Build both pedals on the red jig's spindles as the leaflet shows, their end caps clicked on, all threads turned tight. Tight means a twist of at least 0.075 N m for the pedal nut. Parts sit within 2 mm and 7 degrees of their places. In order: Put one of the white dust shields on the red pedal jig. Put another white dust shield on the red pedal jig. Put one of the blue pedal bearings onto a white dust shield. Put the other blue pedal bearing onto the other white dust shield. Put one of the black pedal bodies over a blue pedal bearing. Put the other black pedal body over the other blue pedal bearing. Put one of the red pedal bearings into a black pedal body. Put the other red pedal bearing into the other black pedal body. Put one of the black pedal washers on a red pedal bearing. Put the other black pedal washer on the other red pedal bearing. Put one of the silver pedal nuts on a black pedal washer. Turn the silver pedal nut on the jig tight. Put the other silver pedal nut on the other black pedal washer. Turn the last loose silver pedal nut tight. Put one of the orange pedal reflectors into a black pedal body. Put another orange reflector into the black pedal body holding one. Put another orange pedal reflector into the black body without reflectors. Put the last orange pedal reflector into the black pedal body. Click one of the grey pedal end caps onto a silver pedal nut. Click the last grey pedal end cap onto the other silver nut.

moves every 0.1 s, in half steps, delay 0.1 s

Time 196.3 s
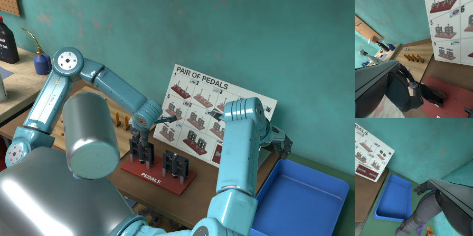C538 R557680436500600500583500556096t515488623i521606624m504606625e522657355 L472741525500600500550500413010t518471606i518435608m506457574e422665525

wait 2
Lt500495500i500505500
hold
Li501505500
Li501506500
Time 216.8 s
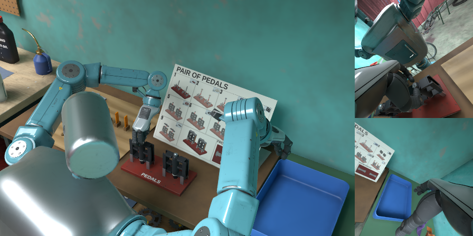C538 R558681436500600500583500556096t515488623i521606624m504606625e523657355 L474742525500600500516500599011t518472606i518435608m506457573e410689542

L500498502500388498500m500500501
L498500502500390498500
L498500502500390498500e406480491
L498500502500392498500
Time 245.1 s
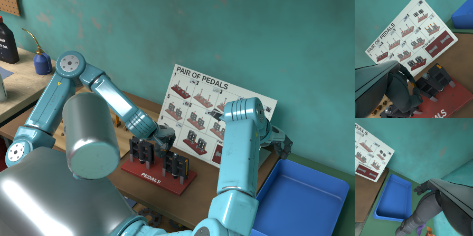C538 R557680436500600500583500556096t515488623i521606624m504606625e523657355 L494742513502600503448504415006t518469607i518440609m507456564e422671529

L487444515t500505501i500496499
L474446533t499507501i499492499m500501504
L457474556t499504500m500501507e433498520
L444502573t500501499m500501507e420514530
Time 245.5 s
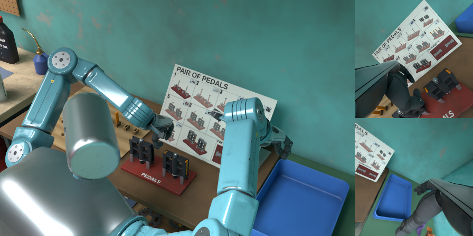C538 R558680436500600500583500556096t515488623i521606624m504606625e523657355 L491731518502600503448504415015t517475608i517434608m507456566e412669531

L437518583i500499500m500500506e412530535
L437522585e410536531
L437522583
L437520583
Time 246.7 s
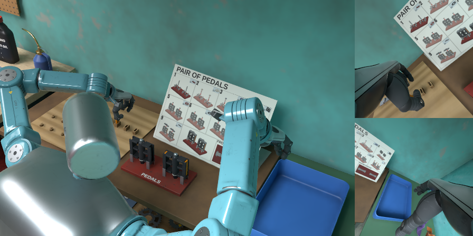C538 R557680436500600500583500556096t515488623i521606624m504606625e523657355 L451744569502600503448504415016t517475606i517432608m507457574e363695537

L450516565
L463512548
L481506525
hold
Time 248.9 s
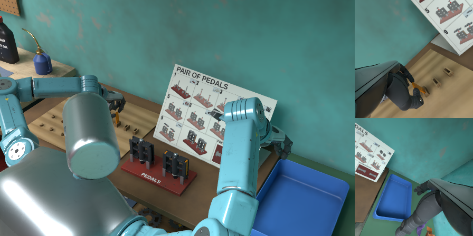C538 R557680436500600500583500556096t515488623i521606624m504606625e523657355 L444755582502600503447504415009t517470607i518436608m507457574e360701537

Lt500498500i500505500
Lt501497500i501505500
Lt500499500i500501500
Lt500499498i500502498m500500499
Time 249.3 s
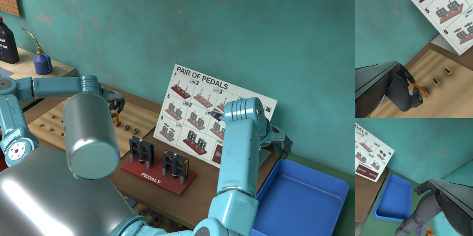C538 R557680436500600500583500556096t515488623i521606624m504606625e523657355 L444755582502600503447504415005t518469607i518441609m507457574e360701537

Lt500498498i500503497m500500497
Li501503498
L500490500t501497499i501504499m500500497
L500472500t500497499m500500497
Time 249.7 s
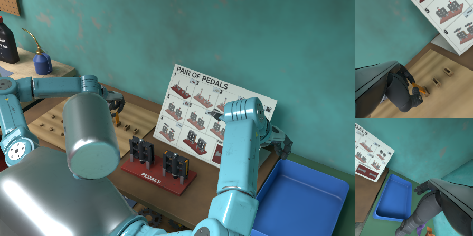C538 R557680436500600500583500556096t515488623i521606624m504606625e523657355 L444755582502600503447504415004t518468606i518441608m507456571e360701537

L502450496m500500497
L507430488m500500497
L520430467
L537446438m500500497
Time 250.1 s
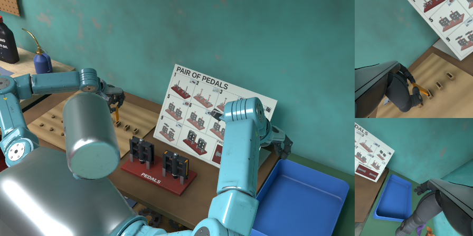C538 R557680436500600500583500556096t515488623i521606624m504606625e523657355 L445744580503600503447504415004t518467606i519441608m507456567e360698537

L551462417e532460506
L553466411
L553466411
L553468409
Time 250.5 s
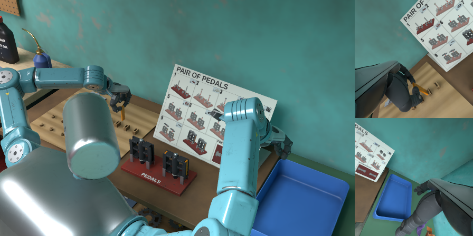C538 R558680436500600500583500556096t515488623i521606624m504606625e523657355 L455735564502600504447505415004t518467606i519441608m507456565e368690538

L555468409500498500500
L555466409e568440496
L555466409
L553466409
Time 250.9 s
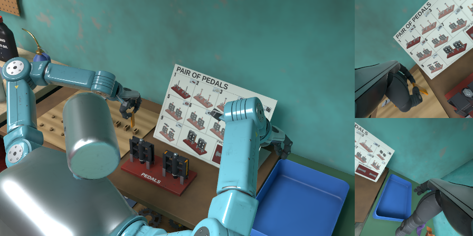C538 R557680436500600500583500556096t515488623i521606624m504606625e523657355 L466728545502600504448505415004t518467606i519441608m507456565e382678538

L553468411
L553468411e580448472
L544488426e568460474
L527520455
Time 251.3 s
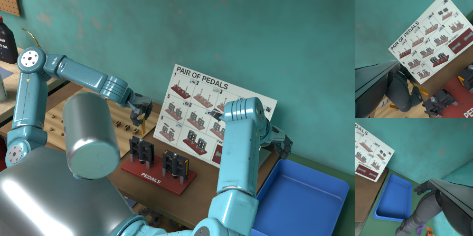C538 R558680436500600500583500556096t515488623i521606624m504606625e523657355 L477722526502600504448505415004t518467606i519441608m507456565e398668533

L511534485498500500500
L502522498
hold
hold
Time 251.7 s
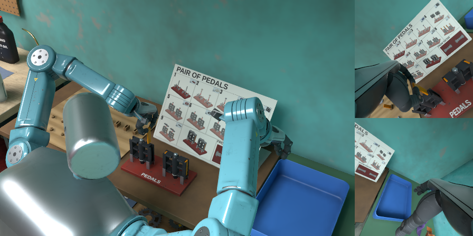C538 R557680436500600500583500556096t515488623i521606624m504606625e523657355 L480727522502600503448504414004t518467606i519441608m507456565e401669533

L500500500
hold
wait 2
L504502494500498498500
L511506491502496498500
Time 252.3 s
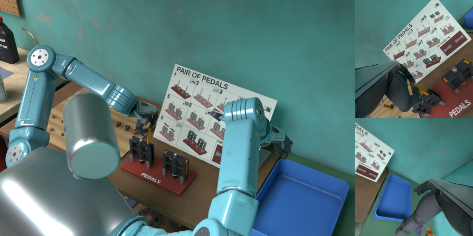C538 R557680436500600500583500556096t515488623i521606624m504606625e523657355 L480727522503600503449504414004t518467606i519441608m507456565e402669533

L508510492
L504512498
L500514500
L500512500t500499499i500505497m500499499
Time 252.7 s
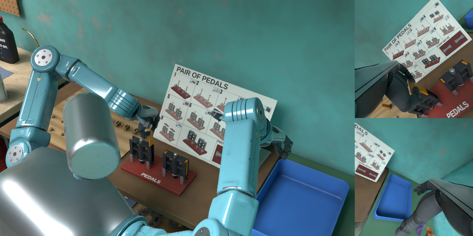C538 R557680436500600500583500556096t515488623i521606624m504606625e523657355 L481729521503600504450505414004t518467606i519441608m507456565e404669533

L500508500
hold
hold
hold
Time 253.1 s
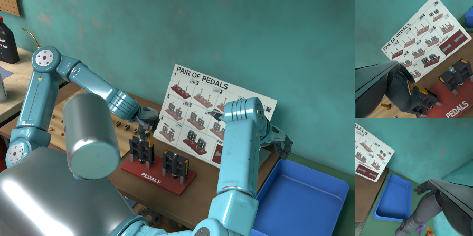C538 R557680436500600500583500556096t515488623i521606624m504606625e523657355 L481730521503600504450505414004t518468606i518441608m507455564e404670534

L500522498
L500544498
L500554500e516516509
L500548502e514514507
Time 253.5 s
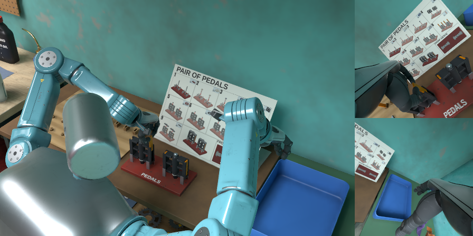C538 R558680436500600500583500556096t515488623i521606624m504606625e523657355 L481737521503600504450505414004t518468606i518441608m507455564e407672535

L500534500
L500522500
L500510500
hold
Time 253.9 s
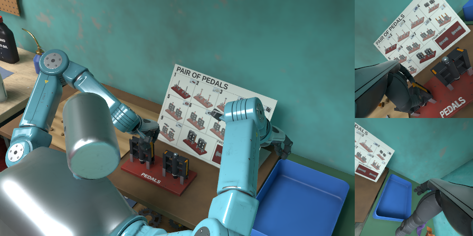C538 R558680436500600500583500556096t515488623i521606624m504606625e523657355 L481743521503600504450505414004t518468606i518441608m507455564e408674536

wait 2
Li501504498
Lt500499500i500501500
Lt500501500i500499500
L500496500t500502500i500499500
L500478500t500503500i500498499
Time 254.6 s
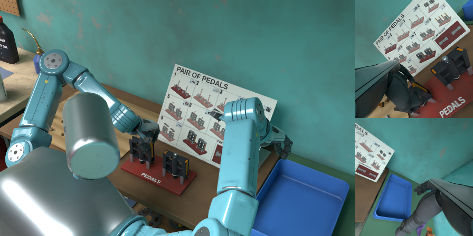C538 R557680436500600500583500556096t515488623i521606624m504606625e523657355 L481743521503600504450505414006t518468607i518440608m507455564e408674536

L496458504t500503500i500498500
L480460527t499506501i499493500m500500502
L461476554t499505500i499493500m500501505
L446496575t499503500m500501507e409526519
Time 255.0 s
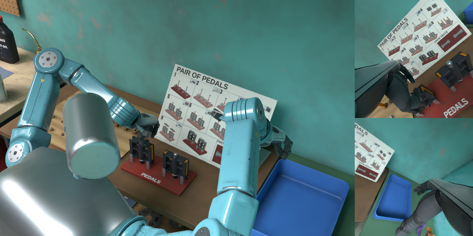C538 R558680436500600500583500556096t515488623i521606624m504606625e523657355 L479736524503600504450505414013t518473607i518435608m507456565e399674537

L439510585m500501507e399534516
L435516587e403544511
L435518587m499500503e403550507
L435518589e410552499
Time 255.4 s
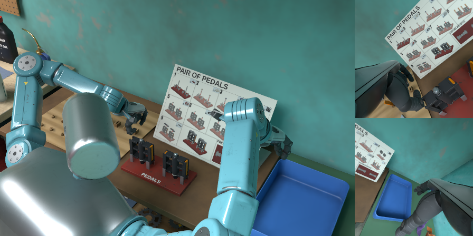C538 R558680436500600500583500556096t515488623i521606624m504606625e523657355 L466738542503600504450505414016t517475607i517432608m507457573e379683539

L435518589500502502500
L437516589
L437516589m500500501
L435518587
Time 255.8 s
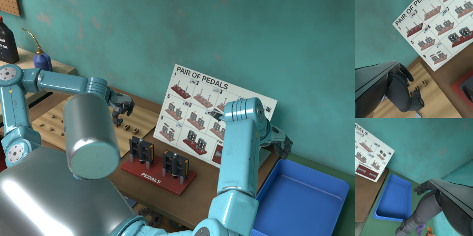C538 R558680436500600500583500556096t515488623i521606624m504606625e523657355 L452741560502600503449504414016t517475607i517432608m506457574e363694537

L435518587
L435518587e461530482
L439516585
L450512569
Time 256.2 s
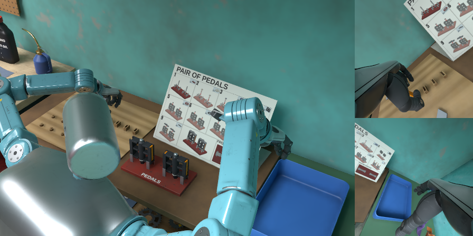C538 R557680436500600500583500556096t515488623i521606624m504606625e523657355 L438745578502600503449504414016t517475607i517431608m506457574e354701533

L461510552
L478506529
hold
hold
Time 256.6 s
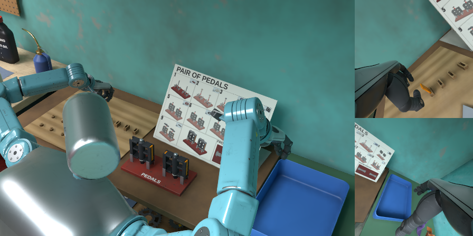C538 R557680436500600500583500556096t515488623i521606624m504606625e523657355 L431747588502600504449504414016t517475607i517431608m506457574e352703532

hold
hold
L510510501
L518522501
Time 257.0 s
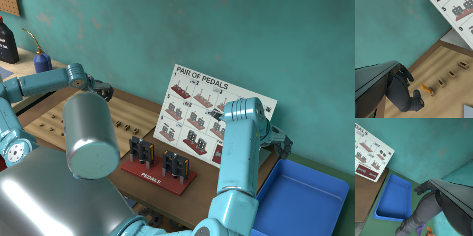C538 R557680436500600500583500556096t515488623i521606624m504606625e523657355 L432747588502600504449505414016t517475607i517431608m506457574e353703533

L514530501
L506528500
L502526500
L500524500
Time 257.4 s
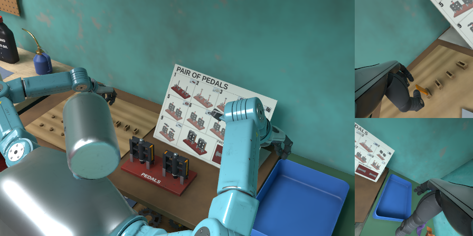C538 R557680436500600500583500556096t515488623i521606624m504606625e523657355 L434753588502600504449504414016t517475607i517431608m506457574e354703534

L500516500
hold
hold
L498500498t500497500i500503500
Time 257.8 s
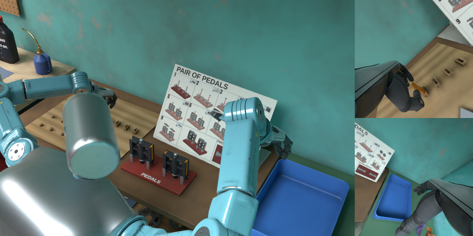C538 R557680436500600500583500556096t515488623i521606624m504606625e523657355 L434755588502600504449504414016t517475607i517431608m506457574e354704534

L496500496t501495500i501505500
L498500496i501505500
Li501505500
Lt500498500i500505500
